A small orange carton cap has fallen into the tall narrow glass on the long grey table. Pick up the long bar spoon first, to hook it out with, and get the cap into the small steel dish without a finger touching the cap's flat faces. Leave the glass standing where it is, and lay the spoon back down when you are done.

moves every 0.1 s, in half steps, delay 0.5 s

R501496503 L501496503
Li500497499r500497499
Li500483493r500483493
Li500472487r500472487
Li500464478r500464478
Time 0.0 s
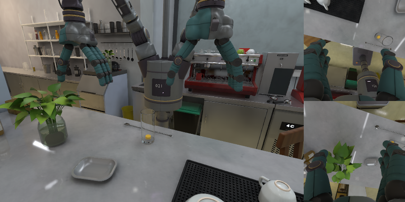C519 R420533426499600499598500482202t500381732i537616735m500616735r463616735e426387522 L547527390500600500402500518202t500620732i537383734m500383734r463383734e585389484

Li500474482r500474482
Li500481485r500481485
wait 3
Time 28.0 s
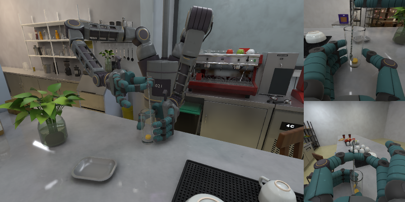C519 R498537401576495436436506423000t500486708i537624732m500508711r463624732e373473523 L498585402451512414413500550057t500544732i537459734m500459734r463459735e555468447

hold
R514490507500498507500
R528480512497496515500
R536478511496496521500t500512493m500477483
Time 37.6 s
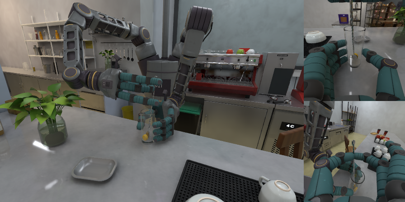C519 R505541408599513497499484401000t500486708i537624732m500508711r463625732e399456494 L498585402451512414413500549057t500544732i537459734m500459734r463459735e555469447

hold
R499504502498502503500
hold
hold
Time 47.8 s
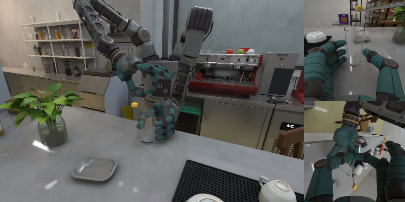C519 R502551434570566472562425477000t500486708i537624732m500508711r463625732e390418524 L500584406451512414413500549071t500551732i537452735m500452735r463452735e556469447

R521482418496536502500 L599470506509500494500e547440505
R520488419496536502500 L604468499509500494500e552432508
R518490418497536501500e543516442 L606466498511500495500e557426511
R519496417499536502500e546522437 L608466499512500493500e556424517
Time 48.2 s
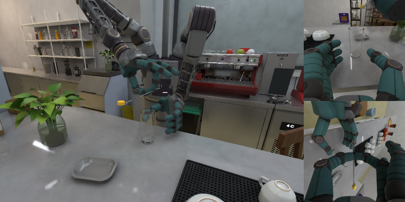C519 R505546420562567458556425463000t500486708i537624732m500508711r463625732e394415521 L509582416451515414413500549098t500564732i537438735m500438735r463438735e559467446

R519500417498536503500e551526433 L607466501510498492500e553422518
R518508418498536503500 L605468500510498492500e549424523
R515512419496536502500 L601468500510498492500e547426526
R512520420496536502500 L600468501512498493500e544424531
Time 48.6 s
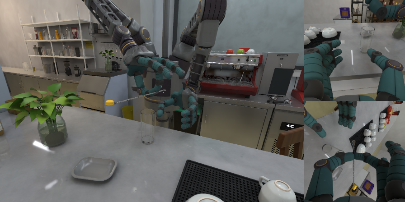C519 R508542402549566444545425451000t500486708i537624732m500508711r463625732e402414512 L528576418451523416413500550099t500565732i537438735m500438735r463437735e569454447

R510526420496536502500 L600468501513498492500e539426535
R508534422497536501500t500511495m500475479 L603466501511498491500e537426539
R506540422497536501500 L604466499511498491500e536430540
R502550425497536501500 L599468498510498492500e531436540
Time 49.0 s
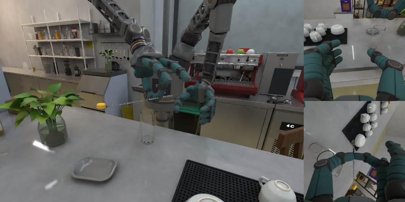C519 R511544382531567433529426440000t500486708i537624732m500508711r463625732e416419497 L552570418452533418414500550100t500565732i537438735m500437735r463437735e583435453

R501556426496536499500 L591470500510498492500e525444538
R494568429496536499500 L568476502509498494500e515460529
R490574431496536499500 L543482500
R487578436496532499500 L517490499502500497500
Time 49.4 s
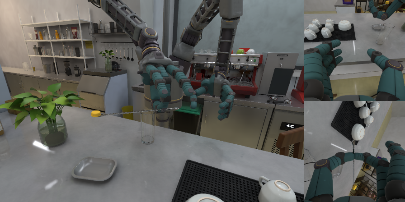C519 R513550365514567427513426434000t500486708i537624732m500508711r463625732e429430483 L573564418455542421413500550100t500565732i537438735m500437735r463437735e592420461

R484580444497530498500
R482576455496526499500
R483566465496522499500 L498496503498498499500
R489550476496516499500
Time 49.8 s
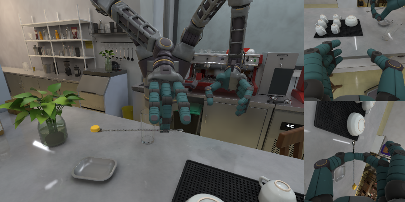C519 R512563349495567426495426433000t500486708i537624732m500508711r463625732e444447472 L590560418456549425413499550100t500565732i537438735m500437735r463437735e597411467

R490532486497510501500
R493514496
hold
R499496502
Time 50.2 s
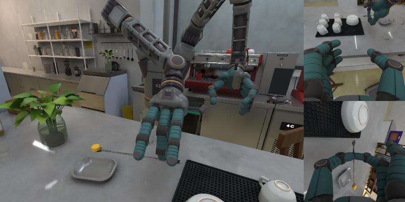C519 R509579338480567429480426436000t500486708i537624732m500508711r463625732e458463465 L591559418457550425413500550100t500565732i537438735m500437735r463437735e597410468

R499496502
hold
hold
R496496502 L496496502
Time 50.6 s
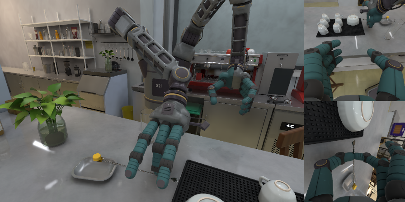C519 R508586335476567430476426438000t500486708i537624732m500508711r463625732e461468464 L591559418457550425413500549100t500565732i537438735m500437735r463437735e597410468

R493496503 L495496504
L495496504
hold
hold
R497502501499500497500
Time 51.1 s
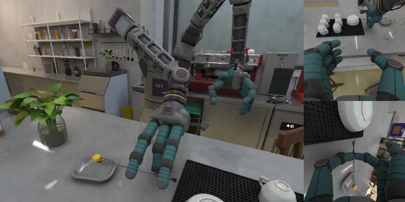C519 R508586334476566429476425438000t500486708i537624732m500508711r463625732e461468464 L591559418457550425413500549100t500565732i537438735m500437735r463437735e597410468

R498508499497500493500e487526501
R494506501494500487500e472524503
R492498504492500480500
R488482507489500476500
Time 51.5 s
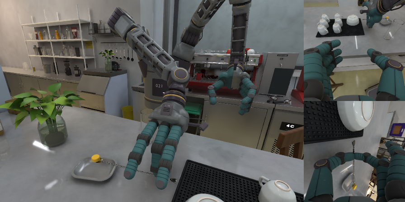C519 R507586334476566429476425438000t500486708i537624732m500508711r463625732e461468464 L591559418457550425413500549100t500565732i537438735m500437735r463437735e596410468

R486468507490500475500 L498494503
R483458508492500473500
R481452507490498472500
R477448509490498472500
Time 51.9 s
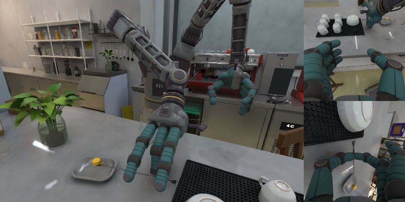C519 R507588334480566428471425440000t500486708i537624732m500508711r463625732e455471465 L591560418457550425413500549100t500565732i537438735m500437735r463437735e596410468

R477448509489498473500
R482454510490500475500e433512525
R489460505492500480500
R502470501494498484500
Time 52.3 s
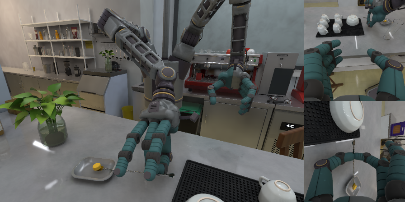C519 R505583334490564424459427444000t500486708i537624732m500508711r463625732e445468468 L591559418457550425413500549100t500565732i537438735m500437735r463437735e596410468

R514476497
R523478494
R531476489499500504500
R520482494
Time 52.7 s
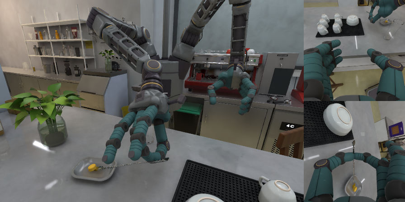C519 R502572336502559419445433450000t500486708i537624732m500508711r463625732e427467474 L591559418457550425413500549100t500565732i537438735m500437735r463437735e597410468

hold
hold
R496496502
R499492504500500500500
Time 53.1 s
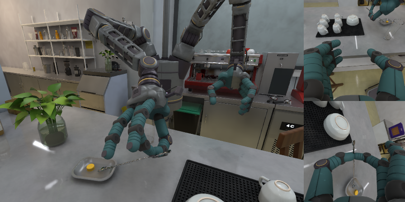C519 R505567334506557418442435450000t500486708i537624732m500508711r463625732e428465474 L591559418457550425413500549100t500565732i537438735m500437735r463437735e596410468

R505478511502500504500
R513460520506500509500e521458497
R521438540513500513500e533428498
R529428565520500518500e539408502
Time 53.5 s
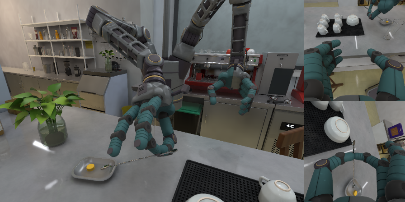C519 R507566334505558418443434450000t500486708i537624732m500508711r463625732e430464473 L591559418457550425413500550100t500565732i537438735m500437735r463437735e596410468

R530430582521498519500
R530442592523498520500
R528454595524498518500
R530462599525496517500e530438513
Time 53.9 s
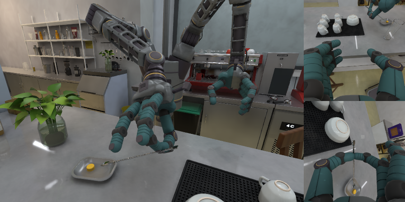C519 R508563335504559419445434449000t500486708i537624732m500508711r463625732e431460473 L591559418457550425413500549100t500565732i537438735m500437735r463437735e597410468

R527474604526494515500e524452511
R526484606527494513500e522460510
R524492605527494513500e524468507
R524502605527492513500e522480503
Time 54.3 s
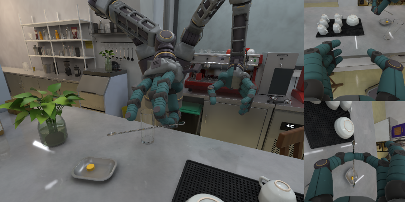C519 R515550353497569428455434440000t500486708i537624732m500508711r463625732e438437477 L591559418457550425413500549100t500565732i537438735m500437735r463437735e597410468

R523516604528492512500e518490498
R519526601529490510500e516500494
R518538596529490507500e511512491
R516552592529488507500
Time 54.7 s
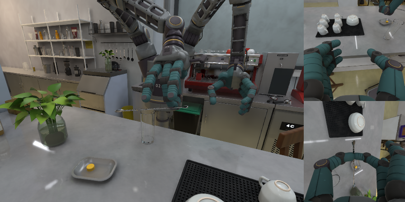C519 R520546373493579439464441428000t500486708i537624732m500508711r463625732e441427480 L591559418457550425413500550100t500565732i537438735m500437735r463437735e596410468

R511564581528488504500
R508576572528486502500
R504586560524486499500
R500594548521486497500e488572475
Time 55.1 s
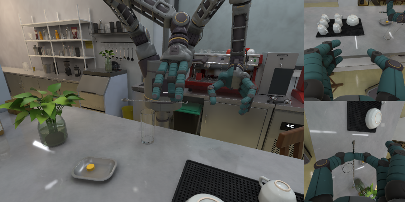C519 R524550394490588453473452417000t500486708i537624732m500508711r463625732e443425480 L591559418457550425413500549100t500565732i537438735m500437735r463437735e596410468

R495598533519488493500e479580477
R490598519516488494500e477580480
R488578507510490492500
R491558503506494494500
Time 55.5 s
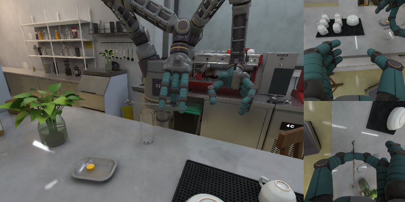C519 R527565410491594468483467407000t500486708i537624732m500508711r463625732e443432477 L591559418457550425413500549100t500565732i537438735m500437735r463437735e596410468

R494542501501496496500
R498538503
R498530503498500499500
R498522503
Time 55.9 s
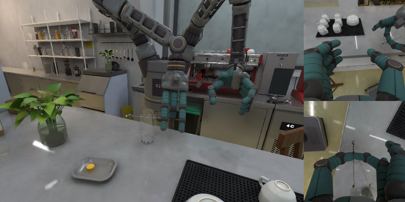C519 R526585416496598480491479403000t500486708i537624732m500508711r463625732e440446473 L591559418457550425413500549100t500565732i537438735m500437735r463437735e596410468

R497510501
R498506503t500510496m500474478
hold
R498498503
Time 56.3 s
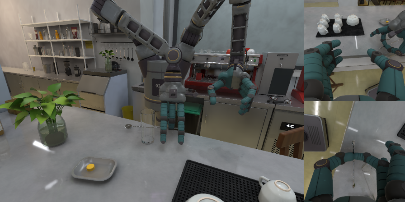C519 R525595416499598481493481402000t500486708i537624732m500508711r463625732e439452472 L591559418457550425413500549100t500565732i537438735m500437735r463437735e596410468

hold
hold
R499498502t500508497m500480484
R499500502t500503499m500493495
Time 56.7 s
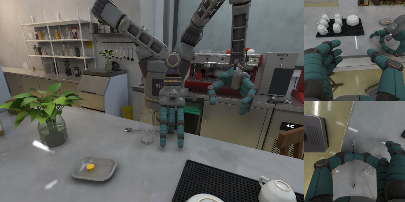C519 R525598416499598481493481402000t500486708i537624732m500508711r463625732e440453471 L591559418457550425413500549100t500565732i537438735m500437735r463437735e596410468

Rt500499500m500501500
Rt500498500
R498494503t500497500m500502500
R498492503t500496500i500507497m500506500r500507497
R498488503t500491500i500521489m500511500r500521489
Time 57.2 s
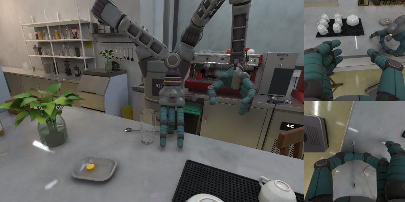C519 R525598416499598481493481402000t500486708i537624732m500508711r463625732e440453471 L591559418457550425413500549100t500565732i537438735m500437735r463437735e596410468

R501480503t500487500i500522488m500515500r500522488
R501464506t500484500i500521486m500517500r500521486e495490504
R502448508t500489500i500520486r500519486e493480507
R502428516t500495500i500515488r500515488e492464512
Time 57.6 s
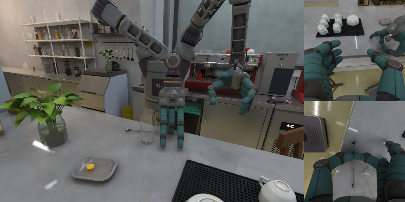C519 R525599416499598481493481402000t500484708i537624732m500509711r463625732e440453471 L591559418457550425413500549100t500565732i537438735m500437735r463437735e596410468

R507414522i500510492r500510492e495452516
R510402525e495446518
R510400528
R510398528
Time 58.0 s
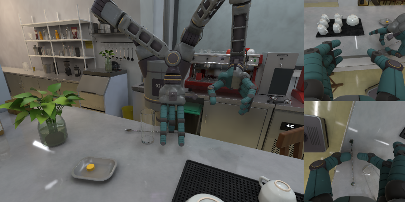C519 R526594416499598481493481402029t500469708i537650717m500527711r463650717e438450473 L591559418457550425413500549100t500565732i537438735m500437735r463437735e596410468

R508406527
R507428522
R505452515
R502476508
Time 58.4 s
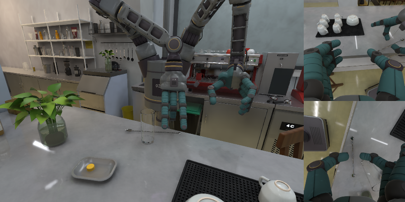C519 R527577420499598480493480402036t500466708i537664707m500531711r463664707e436437477 L591559418457550425413500549100t500565732i537438735m500437735r463437735e596410468

hold
hold
hold
R498496503
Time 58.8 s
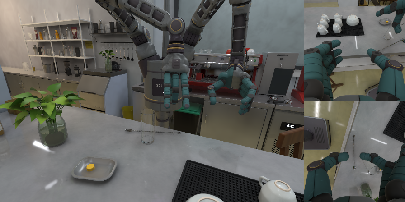C519 R529560425499598480493480402036t500466708i537664707m500531711r463664707e436427482 L591559418457550425413500549100t500565732i537438735m500437735r463437735e596410468

hold
hold
hold
hold
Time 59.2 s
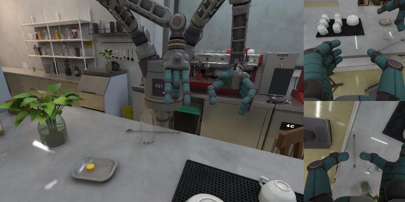C519 R529558425499598481493481402036t500466708i537664707m500531711r463664707e436427482 L591559418457550425413500549100t500565732i537438735m500437735r463437735e596410468

hold
hold
hold
hold
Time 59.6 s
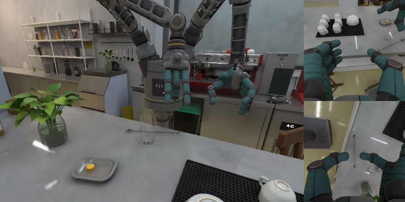C519 R529558425499598481493481402036t500466708i537664707m500531711r463664707e436427482 L591559418457550425413500549100t500565732i537438735m500437735r463437735e596410468

hold
hold
hold
hold
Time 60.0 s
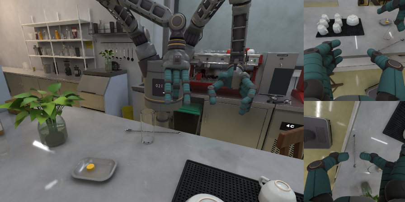C519 R529558425499598481493481402036t500466708i537664707m500531711r463664707e436427482 L591559418457550425413500549100t500565732i537438735m500437735r463437735e596410468

done
